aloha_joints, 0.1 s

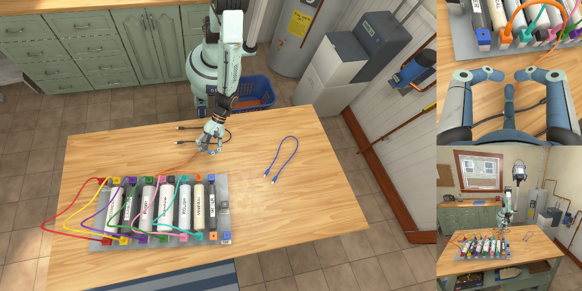R joints 4 30 129 46 -35 82, 505 -145 92, 57 -46 -68, -69 -72 -9, 20, tips 0 -18 132, 16 9 133, -16 9 133. Torso joints 304. Base. Camera 884 -197 937, -42 12 -90, 19 98 4
[0.078, 0.518, 2.249, 0.799, -0.609, 1.437, 0.14, 0.000, -0.018, 0.132, 0.016, 0.009, 0.133, -0.016, 0.009, 0.133, 0.304, 0.000, 0.000, 0.000]

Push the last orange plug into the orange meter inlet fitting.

[0.199, 0.453, 2.254, 0.610, -0.322, 1.609, 0.14, 0.000, -0.018, 0.133, 0.015, 0.009, 0.133, -0.017, 0.009, 0.133, 0.304, 0.000, 0.000, 0.000]
